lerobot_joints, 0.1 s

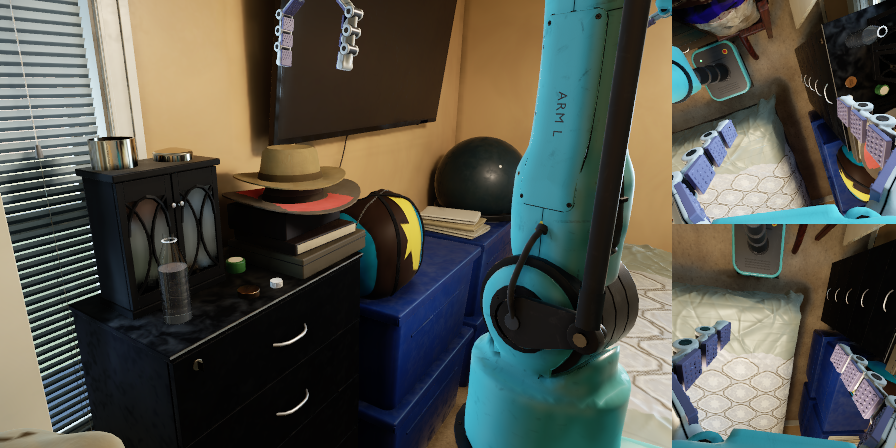R joints -33 16 71 9 92 40, 424 128 488, -11 10 -99, 11 99 9, 116. L joints 69 1 66 -6 87 -75, 159 576 524, -8 8 -99, 12 99 7, 116. Torso joints 432. Camera -428 120 498, 78 55 -29, 57 -82 0
{"right_j1.pos": -33.4, "right_j2.pos": 15.5, "right_j3.pos": 70.8, "right_j4.pos": 8.6, "right_j5.pos": 91.9, "right_j6.pos": 39.6, "right_grip.pos": 100, "left_j1.pos": 68.6, "left_j2.pos": 0.7, "left_j3.pos": 66.0, "left_j4.pos": -5.9, "left_j5.pos": 87.3, "left_j6.pos": -75.1, "left_grip.pos": 100, "t1.pos": 431.7}

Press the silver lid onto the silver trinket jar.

{"right_j1.pos": -33.0, "right_j2.pos": 19.5, "right_j3.pos": 79.6, "right_j4.pos": 19.8, "right_j5.pos": 93.4, "right_j6.pos": 46.7, "right_grip.pos": 100, "left_j1.pos": 65.3, "left_j2.pos": 5.0, "left_j3.pos": 69.8, "left_j4.pos": -14.1, "left_j5.pos": 83.1, "left_j6.pos": -79.6, "left_grip.pos": 100, "t1.pos": 431.7}
